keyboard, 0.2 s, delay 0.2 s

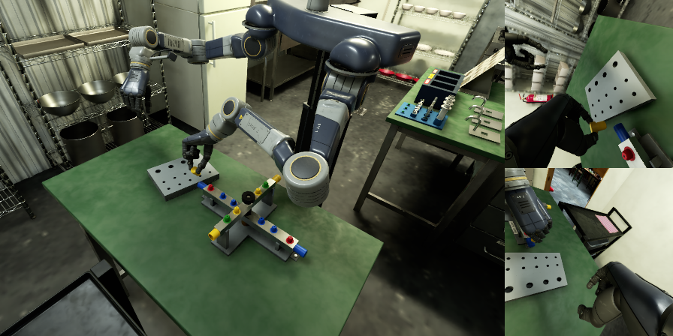R -333 470 821, 0 100 0, -15 0 -99, 21, tips 15 22 124, 15 72 125, 6 44 74, -10 40 66, -21 39 60. L -148 566 664, -21 87 -44, 82 -9 -57, 7, tips 15 -31 124, 17 -62 125, 7 -45 63, -11 -43 56, -22 -42 51. Base. Camera 1527, 4 64 77, 100 -6 0

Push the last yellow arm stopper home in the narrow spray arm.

R> x1 L> d7 r6 s48 i6 q2 l6 x7
